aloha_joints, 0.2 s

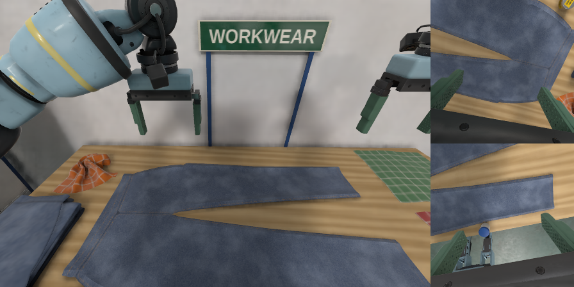R joints -7 139 34 92 133 -88 26, 453 -342 1246, 0 0 -100, 0 -100 0, 110. L joints 120 20 -72 81 -81 114 -115, 497 101 1214, 0 0 -100, 0 100 0, 110. Torso joints 474. Base. Head 0 35. Camera 156 1 1412, 82 0 -57, 0 -100 0
[2.093, 0.352, -1.252, 1.414, -1.415, 1.985, -2.013, 1.00, -0.121, 2.419, 0.593, 1.606, 2.323, -1.543, 0.457, 1.00, 0.474, 0.000, 0.000, 0.000, 0.002, 0.609]

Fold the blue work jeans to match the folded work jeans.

[2.093, 0.351, -1.252, 1.415, -1.415, 1.986, -2.011, 1.00, -0.120, 2.417, 0.593, 1.607, 2.323, -1.544, 0.457, 1.00, 0.474, 0.004, 0.007, -0.003, -0.001, 0.610]
